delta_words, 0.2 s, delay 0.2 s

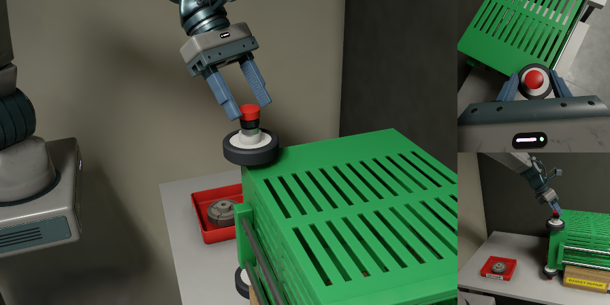R 11 258 638, 40 81 -42, -72 -1 -70, 56. Base. Camera 691, -3 47 88, 100 7 0

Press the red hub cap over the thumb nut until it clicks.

R left 6 up 43 away 10 B500500500
